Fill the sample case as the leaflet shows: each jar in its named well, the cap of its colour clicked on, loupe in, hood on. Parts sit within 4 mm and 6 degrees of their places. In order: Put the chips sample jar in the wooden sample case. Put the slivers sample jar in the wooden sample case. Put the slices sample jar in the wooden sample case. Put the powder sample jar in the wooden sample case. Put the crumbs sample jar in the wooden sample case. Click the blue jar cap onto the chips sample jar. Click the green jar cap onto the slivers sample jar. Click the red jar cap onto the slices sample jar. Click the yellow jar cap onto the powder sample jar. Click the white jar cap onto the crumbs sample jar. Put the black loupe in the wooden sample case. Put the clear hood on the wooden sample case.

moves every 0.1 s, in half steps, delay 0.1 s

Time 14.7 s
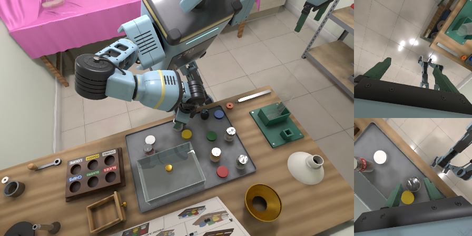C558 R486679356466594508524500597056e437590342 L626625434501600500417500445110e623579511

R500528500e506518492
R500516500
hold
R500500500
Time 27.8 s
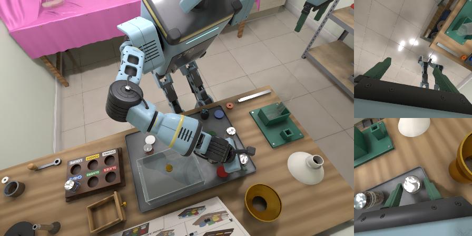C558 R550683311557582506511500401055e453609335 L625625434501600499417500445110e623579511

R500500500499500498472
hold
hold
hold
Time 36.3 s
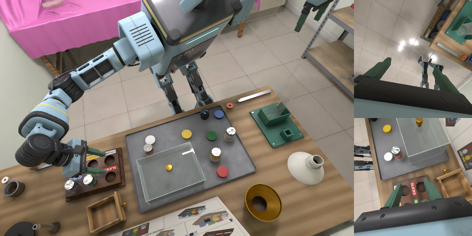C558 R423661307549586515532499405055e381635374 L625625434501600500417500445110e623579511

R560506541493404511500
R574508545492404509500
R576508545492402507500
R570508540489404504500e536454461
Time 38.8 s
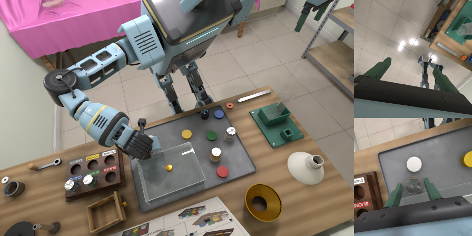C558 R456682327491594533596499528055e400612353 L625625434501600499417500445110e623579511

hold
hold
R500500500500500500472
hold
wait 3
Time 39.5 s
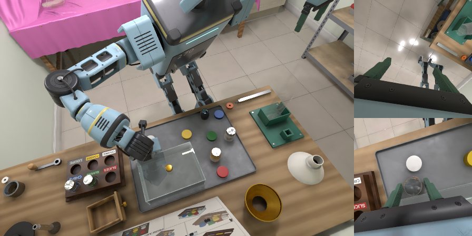C558 R456684327491594533596500528055e401612352 L625625434501600499417500445110e623579511

hold
hold
hold
R500486500
R497466499
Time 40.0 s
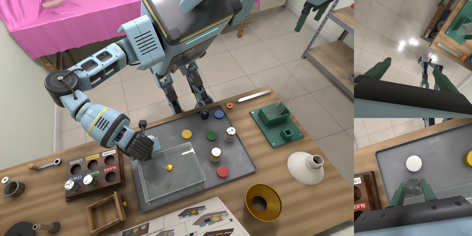C558 R456684327491594533596500528040e401612352 L625625434501600499417500445110e623579511

R494442496e489496510
R486426490501500502500e489498510
R472424480e490494509
R459432471
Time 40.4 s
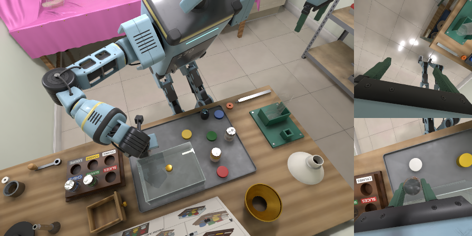C558 R455672326491594533596500528040e399611354 L625625434501600499417500445110e623579511

R443448460
R426464448
R416484441
R415498439
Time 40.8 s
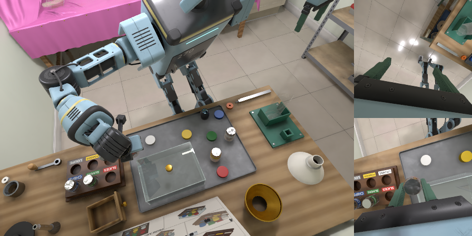C558 R443661318491594533596499528040e396611356 L626625434501600499417500445110e623579511

R426510448
R440516459
R453524467497498503500
R464532474
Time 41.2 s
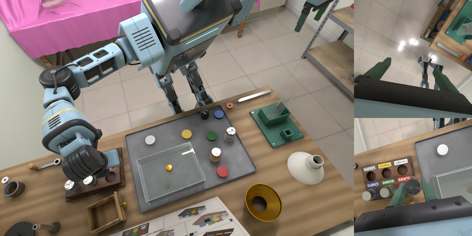C558 R427662307491594534596499527040e396611356 L625625434501600499417500445110e623579511

R472540480498500501500
R478544484
R486540490
R494532496
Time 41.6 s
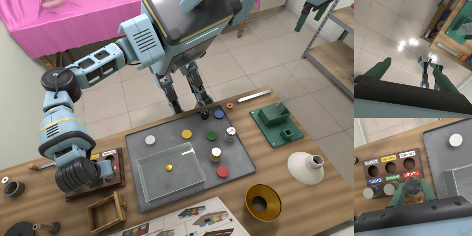C558 R421670302491594533596500528040e397612355 L625625434501600499417500445110e623579511

R497522499
R500512500
hold
hold
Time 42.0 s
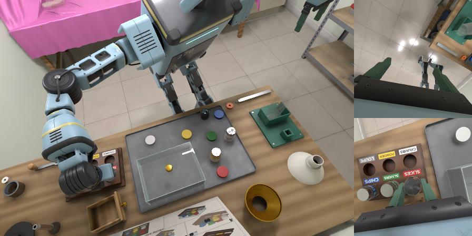C558 R420675301490594533596500528040e398613355 L625625434501600499417500445110e623579511

R500500500
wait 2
R499500498
R499502496
R499508498
R500514500
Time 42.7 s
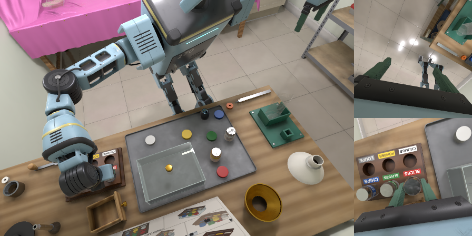C558 R420675301490594533596500528040e398613354 L625625434501600499417500445110e623579511

R500520500
R500522500
R500520500
R502516499
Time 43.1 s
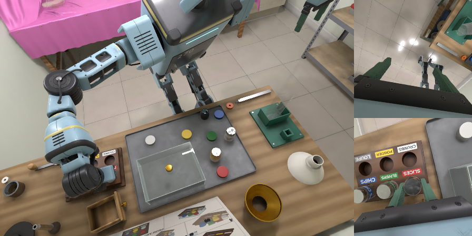C558 R420679301490594533596500528040e398614354 L625625434501600499417500445110e623579511

R500510500
hold
hold
R500502500500500500515
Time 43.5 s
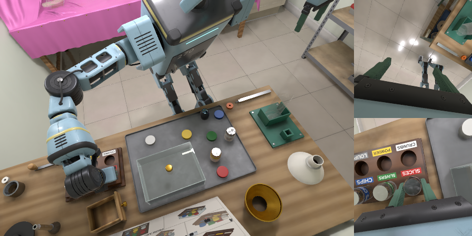C558 R420681301490594533596500528040e399614354 L626625434501600499417500445110e623579511

hold
hold
hold
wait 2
R500484500
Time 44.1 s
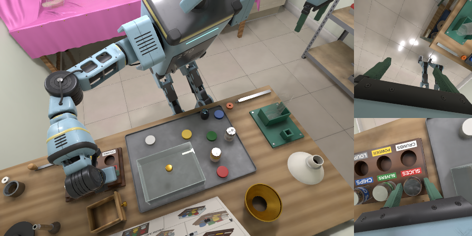C558 R420681301490594533596500528055e399614354 L625625434501600499417500445110e623579511

R504464501
R516442503e497494503
R530430507
R547434510
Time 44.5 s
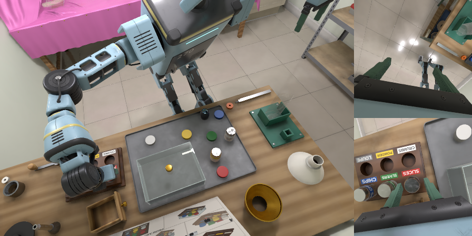C558 R421674301491594532596500528055e398613354 L625625434501600499417500445110e623579511

R564444510
R576460513
R583472515502502499500
R583482515497516499500
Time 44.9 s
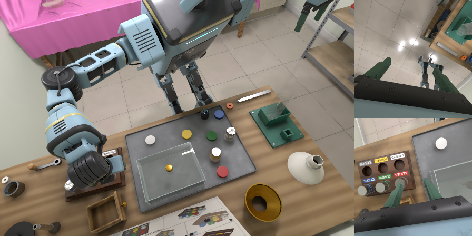C558 R434662303490594532596500528055e401608353 L625625434501600499417500445110e623579511

R583490515493528498500
R587498516493534498500
R594502516493534498500
R600504518493528498500
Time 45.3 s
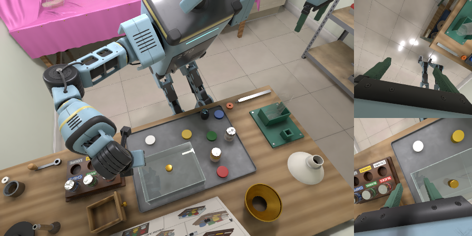C558 R452660307496595530599501511055e406604350 L625625434501600500417500445110e623579511

R607506518495524497500e543486477
R609508519496522499500e551488475
R609508519496520499500e556482478
R609506519496520499500
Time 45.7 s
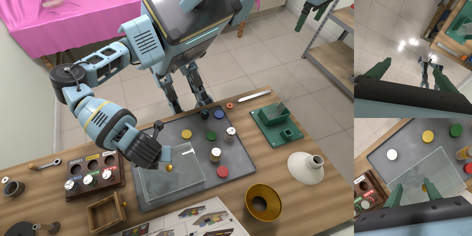C558 R474661311501597525600501492055e415601346 L625625434501600500417500445110e623579511

R607506520496520499500
R607508518496522499500
R604508516496522499500
R589506515494524502500
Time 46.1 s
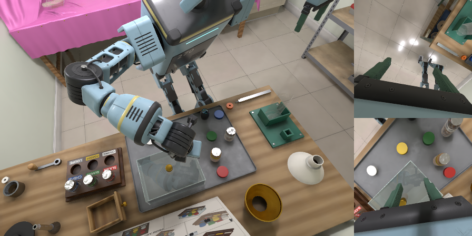C558 R498662315504598521597501477055e430596342 L625625434501600500417500445110e623579511

R571506512494524502500
R558508509496518499500
R553512508497510499500e537514490
R551520508e535528486
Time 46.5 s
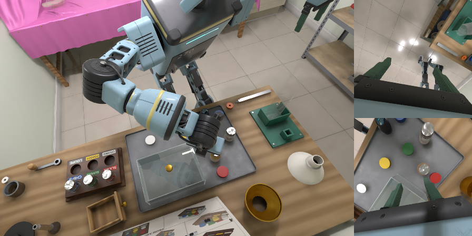C558 R514664318506598517592501461055e443593340 L626625434501600500417500445110e623579511

R547530508e537532486
R533532506e523532488
R518530505e511530490
R507522502
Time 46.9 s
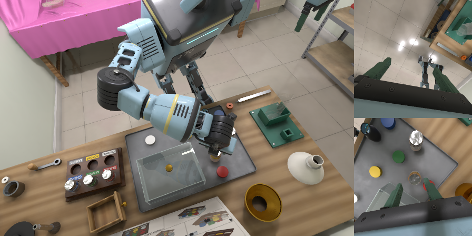C558 R524669319507598516592500460055e450599338 L626625434501600499417500445110e623579511

R502514499
hold
hold
hold
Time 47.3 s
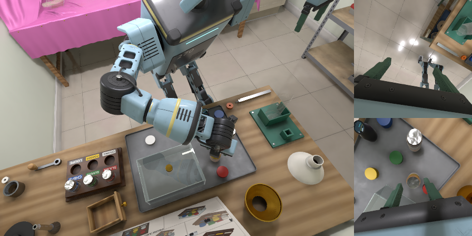C558 R525673320507598516592500460055e451602337 L625625434501600499417500445110e623579511

R500514500
R500530500498502501500
R500538500
R500538500
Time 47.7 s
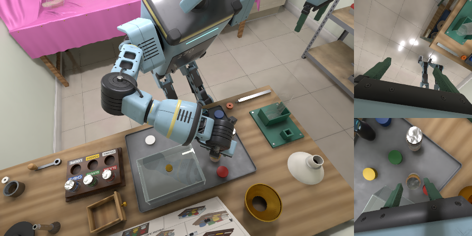C558 R525676319507599516591500460055e451603337 L625625434501600499417500445110e623579511

R500534500
R500526500
R500516500
hold
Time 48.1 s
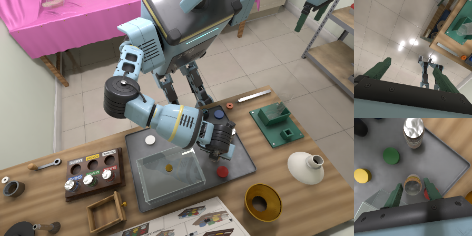C558 R525683319507599515591500459055e452606336 L625625434501600499417500445110e623579511

hold
R498498501500500500472
hold
R500500500
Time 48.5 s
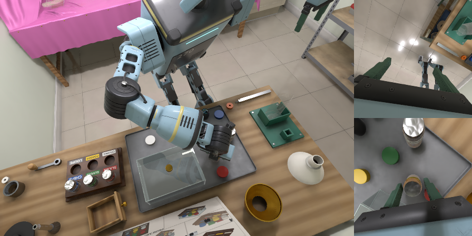C558 R525684319507599515591500459052e452606336 L625625434501600499417500445110e623579511

hold
hold
hold
R500484500
R497464499
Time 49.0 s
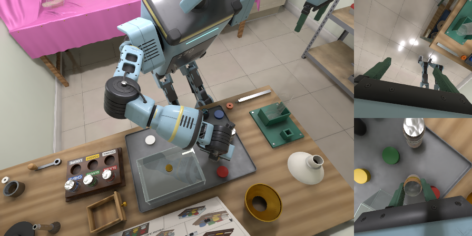C558 R525684319507599515591500459040e452606336 L625625434501600499417500445110e623579511

R487438498
R472424499
R458420499
R444428497
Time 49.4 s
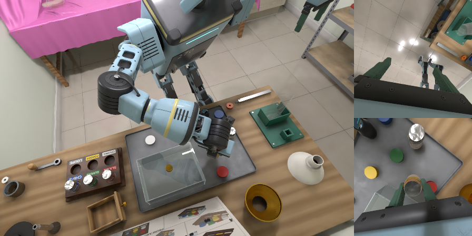C558 R522672319507599515591500459040e448600337 L626625434501600499417500445110e623579511

R429438496e432484516
R417448496e421496517
R404458496
R395466494
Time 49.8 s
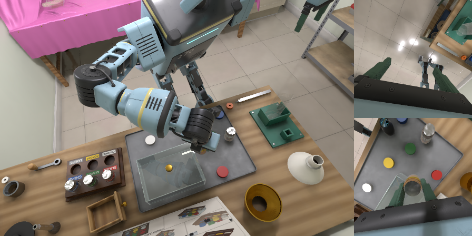C558 R507658319507599515591500459040e433597341 L626625434500600499417500445110e623579511

R389476494
R387480495
R384488494
R384494494
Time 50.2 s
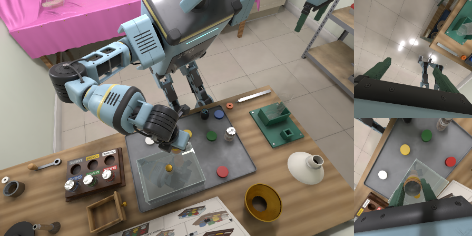C558 R484652317508599515591499459040e413599348 L626625434500600499417500445110e623579511

R384500494
R386504493
R386510493
R384514494
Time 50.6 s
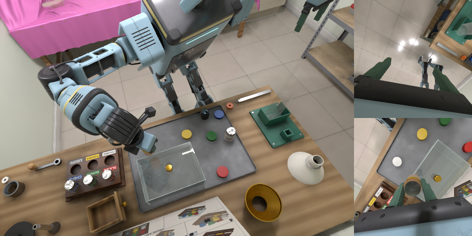C558 R459652316508598516591499459040e397609357 L625625434500600499417500445110e623579511

R385518496
R387522495
R386526493499498503500
R388528492
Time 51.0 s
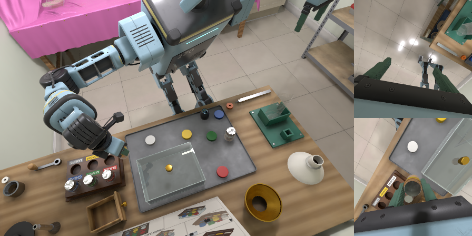C558 R435656315508598516591499459040e386622366 L625625434501600499417500445110e623579511

R393530493e478540535
R401530494
R419528497
R438524497
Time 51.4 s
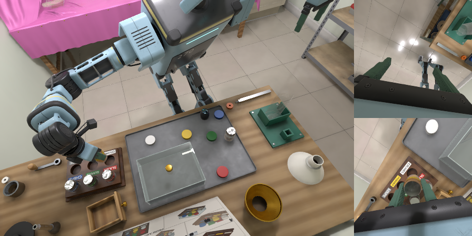C558 R413662314508598516592499460040e381632373 L625625434501600499417500445110e623579511

R451530497
R459536497
R470538497
R482534497
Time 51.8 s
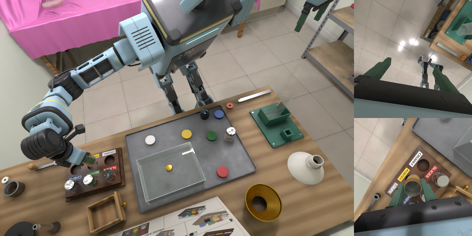C558 R401668313507598516592500460040e380636377 L625625434501600499417500445110e623579511

R491524499
R498514501
hold
hold
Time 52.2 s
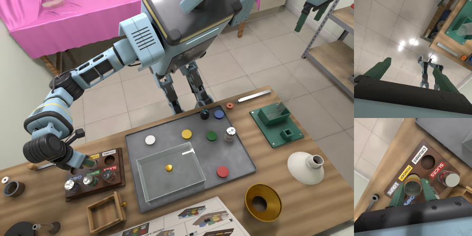C558 R399674313507598516592500460040e379637378 L625625434501600499417500445110e623579511

hold
R500506500
R500514500
R500518500
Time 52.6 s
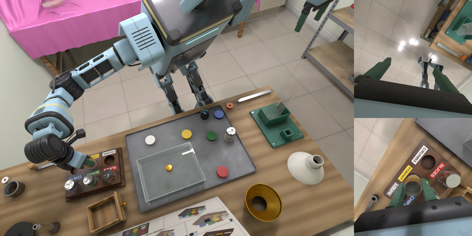C558 R399675313507598516592500460040e379637378 L625625434501600499417500445110e623579511

R500516500
R500518500
R500522500
R500520500
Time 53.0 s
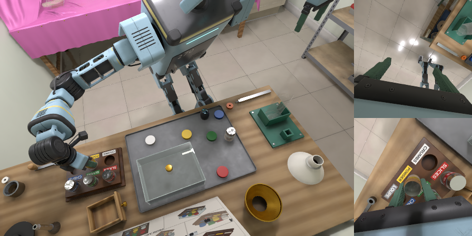C558 R399679313507598516592500460040e379638379 L625625434501600499417500445110e623579511

R500516500
R500508500
R500504500
hold
hold
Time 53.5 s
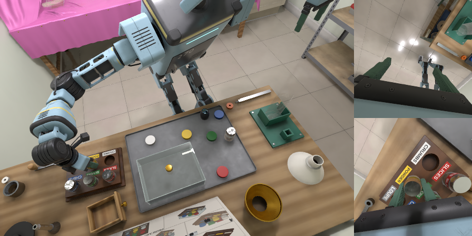C558 R399682313507598516592500460040e379639379 L626625434501600499417500445110e623579511

R500500500
hold
hold
hold
R500500500500500500515
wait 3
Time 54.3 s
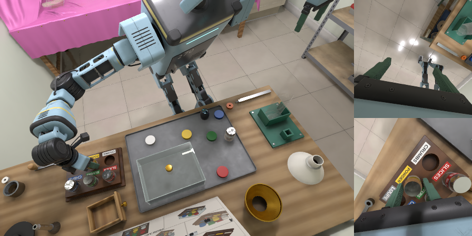C558 R399682313507598516592500460056e379639379 L625625434501600499417500445110e623579511

hold
hold
R502486499
R506470500
R520450504
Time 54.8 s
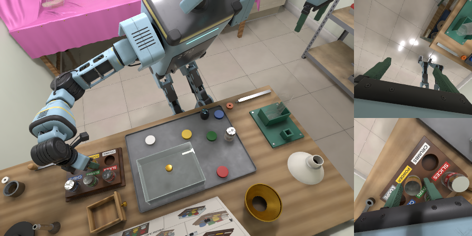C558 R399680313507598516592500460055e379639379 L625625434501600499417500445110e623579511

R539440508
R559444512
R572458514500502500500
R576472515504506499500
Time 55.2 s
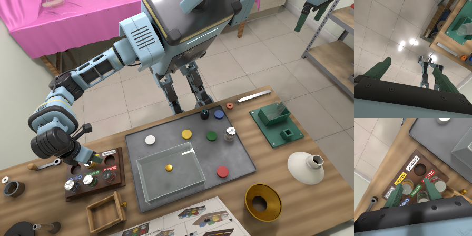C558 R409668315507599516592500460055e380637377 L625625434501600499417500445110e623579511

R579482516505510496500
R579490516509518495500
R584496519511524494500
R595500519508524493500
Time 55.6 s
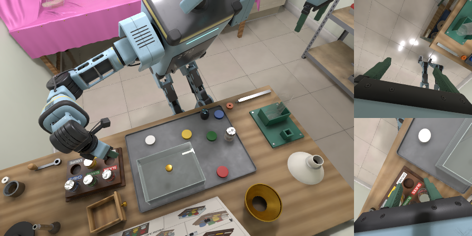C558 R426664319510598519587501451055e382632373 L625625434501600500417500445110e623579511

R604500521506518494500
R608500521506516494500
R610500521506516494500
R610500521506516494500
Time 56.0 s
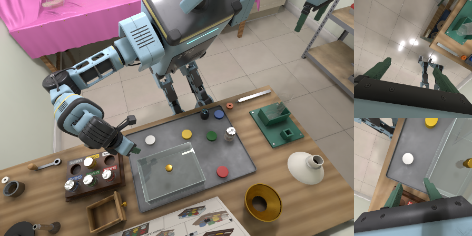C558 R448664323516596522579500439055e385625367 L625625434501600500417500445110e623579511

R610500521506516494500
R611500523506516494500e543454458
R611500523504514494500
R610500521504514492500
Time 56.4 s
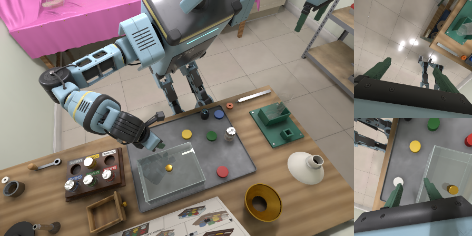C558 R471664328522595524572501430055e393614359 L625625434501600500417500445110e623579511

R609498519504516492500
R610498521504516492500
R612498520504516492500
R611500518504516492500e575470465
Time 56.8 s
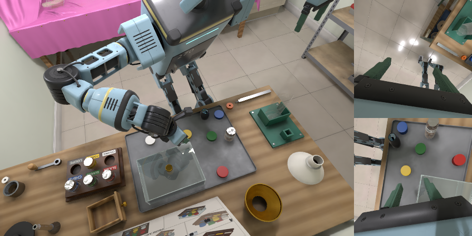C558 R495664333528593524564500423055e407604350 L625625434501600500417500445110e623579511

R609500519504516492500e578476468
R609498519504516492500e581480471
R607498518504516492500
R593498514503518491500
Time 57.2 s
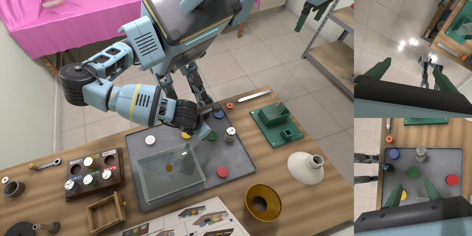C558 R518664338534591523554501416055e424598343 L625625434501600500417500445110e623579511

R575500511503520491500
R564502509504514492500
R558508509503506495500
R556518509499502498500
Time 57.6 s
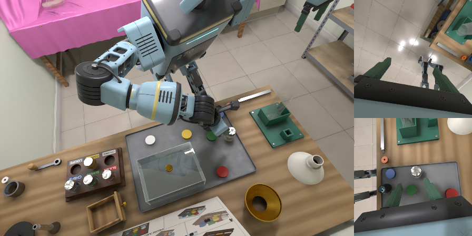C558 R534664340541589521544501410055e436595341 L625625434501600500417500445110e623579511

R551526508
R534530508
R518530503
R506522500
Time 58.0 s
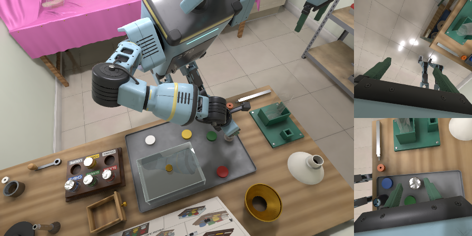C558 R543670342541589520544500410055e447595339 L626625434501600500417500445110e623579511

R502514499
hold
hold
hold
R500516500
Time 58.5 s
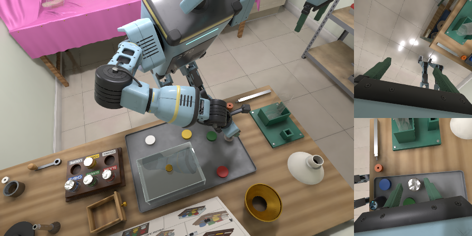C558 R543672342542589520544500410055e449597339 L626625434501600499417500445110e623579511

R500532500501500497500
R500540500
R500538500500500500500e506526492
R500534500e506520494
